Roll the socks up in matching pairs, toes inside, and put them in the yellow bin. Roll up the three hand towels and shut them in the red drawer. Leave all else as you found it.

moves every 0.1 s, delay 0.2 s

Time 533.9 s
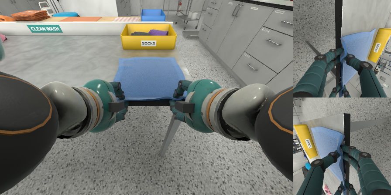C548 R523554295489570571500571430000t500490647i512507648m488506648e573462289 L483554296510570570501429571000t500508647i512495648m488494648e435460291 E500548

R500494507481500500500 L500494505482500499500
R501494506481500500500 L500494506481500500500e498467494
R501496505481499500500e497468494 L500496506481501500500
R501497505481499500500e490471495 L500496506481500500500
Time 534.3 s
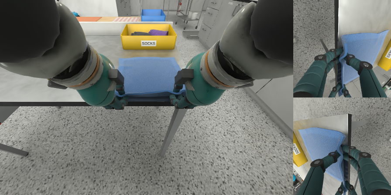C548 R523551298490588547499547412000t500490647i512507649m488506648e578447287 L483551299510588547500453588000t500508647i512495649m488494648e429445289 E500548

R500496506482500500500e492479496 L500496507482499500500e506482495
R500498506481501500500e497492498 L500498506482499500500e499495498
R501499506481501500500e501501500 L500498507482499499500
R500499506481501500500 L501499507481499499500
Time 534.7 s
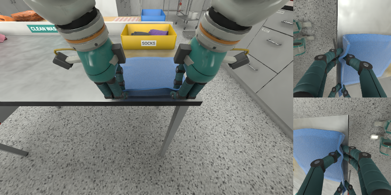C548 R523549299490596524500524403000t500490647i512508649m488507648e576435285 L483549301510597524500476597000t500508647i512495649m488494648e431434286 E500548

R500499505481501500500 L500499506481499500500
R500499505481501501500 L500499506481500500500
R500500505481501501500 L500499506481500499500
R501500505481501500500t500512495 L500500506481499499500e502527505
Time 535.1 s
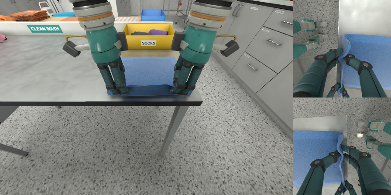C548 R523548302490599494498494400000t500490646i512508649m488507648e579439286 L483549304510599494498507600000t500508647i512495649m488494648e426440287 E500548

R500500506481502501500 L500501507482498499500
R500502506481502501500e488528505 L500502507482498499500
R500503507481502501500e483529505 L500503508482499499500
R500503508482502501500 L500503509482499499500
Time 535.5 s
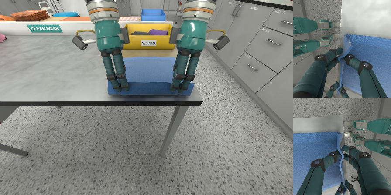C548 R523548304488595471496470405000t500491646i512508649m488507648e580451288 L483548306511595470497531595000t500508647i512495649m488494648e426452289 E500548

R501506508482502501500 L500506509482498499500
R501505508483502501500e474542500 L500505509483498499500
R501505507486502501500 L500505508486498499500
R501505504490501501500 L500505506491499499500
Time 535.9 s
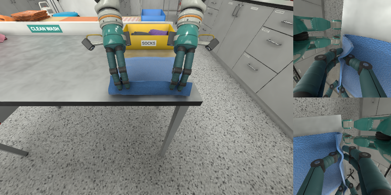C548 R522549308485581443494442419000t500491646i512508649m488507648e571466289 L483550309514580442495559581000t500507646i512495649m488494648e435467290 E500548

R500502502495501500500 L499503502495499500500
hold
R500500500500500500500
hold
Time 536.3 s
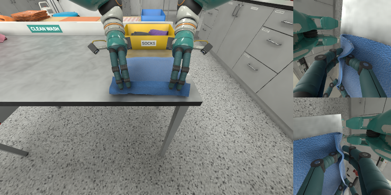C548 R522551310483571431493430429000t500491646i512508649m488507648e561478288 L484551311517570431495571570000t500507646i512495649m488494648e447480288 E500548

hold
hold
hold
hold
hold
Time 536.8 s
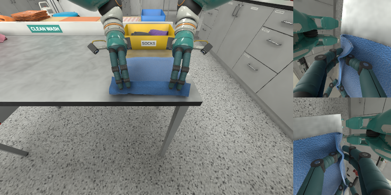C548 R522551310483571431493430429000t500491646i512508649m488507648e561478288 L483551311517570431494571570000t500507646i512495649m488494648e447480288 E500548

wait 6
R501499502505499499500 L500499502506501501500
R501498504511499499500t500508496i500491495m500493496e524483502 L499498504511501501500t500492496i500508496m500507496e470479506
R501497505514499499500t500497499i500502497m500504498 L499496504514501501500t500504499i500496498m500496498e467479504
R501499504514499499500t500487499i500512497m500513498 L499499503514501501500t500514499i500485498m500486498
R501498504514499499500t500485500i500515498m500515499 L500497504514502501500t500517500i500483498m500484499
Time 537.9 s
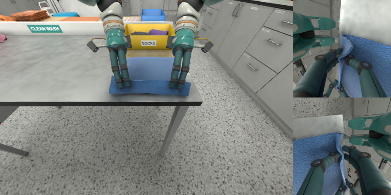C548 R523550310484576437494435424000t500491646i512508649m488507648e566474289 L483551312515576437494565576000t500507646i512495649m488493648e441475289 E500548

R500498504514498499500t500487500i500514500m500513500 L500498504513501501500t500515500i500484499m500485500
R500499505514498499500t500494500i500508500 L500499504513501501500t500507500i500492500m500493500
R499500505513499499500i500503500 L500500504513501500500
R499500505513499499500m500501500 L501500504514502500500
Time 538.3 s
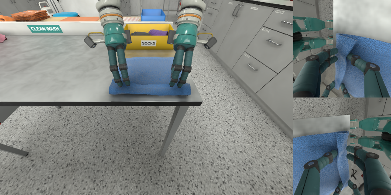C548 R523550312487588454495453412026t500478645i512520646m488520647e575466289 L483550314513588453495547588025t500522646i512480646m488479647e432467290 E500548

R500500505514499499500 L501500504514502501500
R501501503514499500500e508483498 L500501503513501501500e493482499
R500502503514498500500 L500502502513501500500
R500502503513498499500 L500502502513501500500
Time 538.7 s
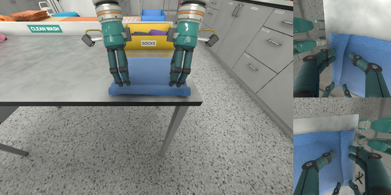C548 R523550315489595473496472404030t500476645i512523646m488523647e579460288 L483551316511595472497528596030t500524646i512477647m488477647e426460289 E500548

R499502501512499500500 L500502501512501500500
R499501502508499500500 L500501502508501500500
R500500502503499500500 L500500502503501500500
R500497501504499500500 L500497501503501500500
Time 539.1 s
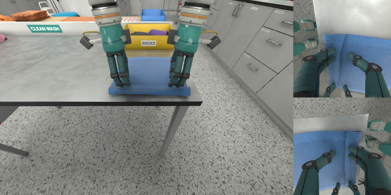C548 R523551316489599492498491400030t500476645i512523646m488523647e582453287 L483551318511599491499509600030t500524646i512477647m488477647e424454289 E500548

R500493500506499500500 L500494499506501500500
R500491498508500500500 L500491498508500500500
R500493497508500500500 L500492497508500500500e500483498
R500495499e499489499 Le502488499
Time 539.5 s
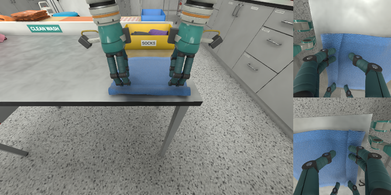C548 R523550317489599499500499400030t500476645i512523646m488523647e583450286 L483550318511599498501502600030t500524646i512477647m488477647e423451288 E500548

hold
L500500500
hold
hold
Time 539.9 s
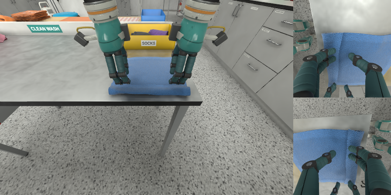C548 R523547316489599506500506400030t500476645i512523646m488523647e583446286 L483548318511599505501495600030t500524646i512477647m488477647e423446288 E500548

hold
R500498495502500500500t500491500i500508500m500509500 L499498496502500500500t500508500i500492500m500491500
R500496491505500500500t500485500i500515500m500515500 L499496491505500500500t500515500i500485500m500485500
R500495486507500500500 L500495485507500500500
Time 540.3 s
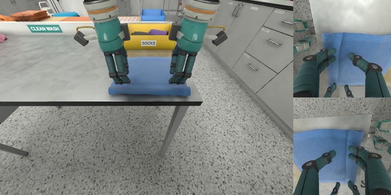C548 R523547316489599505500505400030t500476645i512523646m488523647e583446286 L483548318511599505501495600030t500524646i512477647m488477647e423446288 E500548

R500495482509500500500 L501496481508500500500
R500497481509500500500 L500497480509500500500
R500499481510500500500 L499500481510500501500
R500504481512500499500 L499504481512499501500
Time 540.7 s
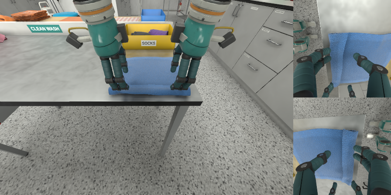C548 R523546311489598515500515401058t500462645i512537646m488537647e584441285 L483546312511598514501485599058t500538646i512463647m488464647e422441286 E500548

R500508482515501500500 L499508480514499500500
R499512485516501500500 L500512484515500500500
R498513490516500500500 L501514490516500500500
R499514495517500501500 L501515495517500500500
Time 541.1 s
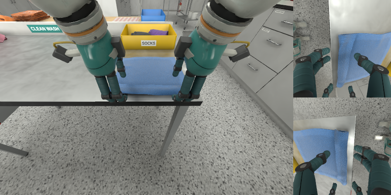C548 R523546303490595529500530404060t500461645i512538646m488538647e584442285 L483547305510595529501470596060t500539646i512462647m488462647e423441287 E500548

R500516498517500501500 L501516498516500500500
R500517499515500500500 L500516500514500500500
R499517500512500500500 L500517501513500500500
R499514500509500500500 L500515500509500500500
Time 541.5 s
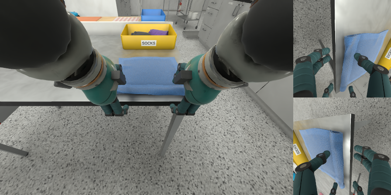C548 R523553300489583554499554416060t500461645i512538646m488538647e583457287 L483554301510584553501446584060t500539646i512462647m488462647e425454289 E500548

R500510500506500500500 L500511500505500499500
R501506500 L500505500
L500502500501500500500
L500501500
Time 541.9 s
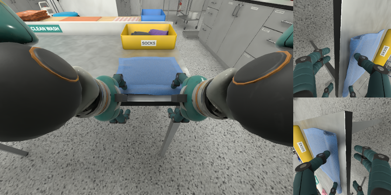C548 R522559300489575565499566425060t500461645i512538646m488538647e580468288 L483559302511576565500435576060t500539646i512462647m488462647e428465290 E500548

hold
Lt500499500
hold
R500500497t500505500i500495500m500495500 L500500497t500495500i500505500m500505500
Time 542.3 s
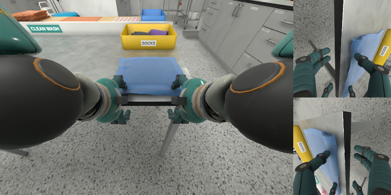C548 R523560300489575566499566425060t500461645i512538646m488538647e579468288 L483560302511575565500434575061t500540646i512462647m488462647e428466290 E500548

R500499493502500500500 L500499493502500500500
R500499490503500500500t500505500m500495500 L500499490503500500500t500495500i500505500m500505500
R500499490503500500500t500505500i500495500m500495500 L500499490503500500500t500495500i500505500m500505500
R500498491503500500500t500505500i500495500m500495500 L500499491503500500500t500495500i500505500m500505500
R499498492503500500500t500505500i500495500m500495500 L500499492503500500500t500495500i500505500m500505500
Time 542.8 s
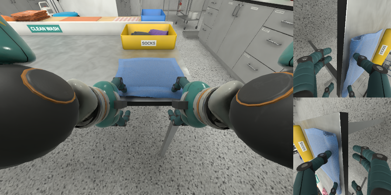C548 R523559298489573567499568426052t500465645i512534646m488534647e579470288 L483560299511573567500432574053t500537646i512466647m488466647e429468290 E500548

R500499494503500500500t500505500i500495500m500495500 L500499494503500500500t500494500i500505500m500505500
R500499496503500500500t500505500i500495500m500495500 L500499497503500500500t500494500i500505500m500505500
R500499498503500500500t500505500i500495500m500495500 L500499498502500501500t500494500i500505500m500505500
R500499500503500500500t500505500i500495500m500495500 L500499500503500501500t500494500i500505500m500505500
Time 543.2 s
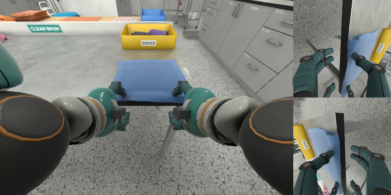C548 R522559294489570571499571429042t500470646i512529646m488529647e577473287 L483559296511570570500429571043t500532646i512471647m488472647e430471290 E500548

R500499501503500500500t500505500i500495500m500495500 L500499501503500500500t500494500i500505500m500505500e505501500
R500498501503500500500t500505500i500495500m500494500 L500499502503500500500t500494499i500505500m500505500
R500498501503500500500t500505500i500495500m500495500 L500498502503500500500t500493499i500505500m500505500
R500499501503500500500t500505500i500495500m500494500 L500499501503500500500t500494499i500505500m500505500
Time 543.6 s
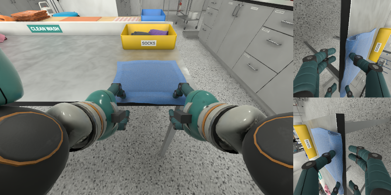C548 R522558294489567573499574432032t500475646i512524646m488524647e576475287 L483559296511568573501427568033t500527646i512476647m488477647e432472290 E500548

R500498502t500505500i500495500m500494500 L500498501t500495500i500505500m500505500
R500498501501500500500t500505500i500495500m500494500 L500498501t500495500i500505500m500505500
R500497501t500505500i500495500m500494500 L500497501t500495500i500505500m500505500
R500497500t500505500i500495500m500494500 L500497500t500494500i500505500m500505500
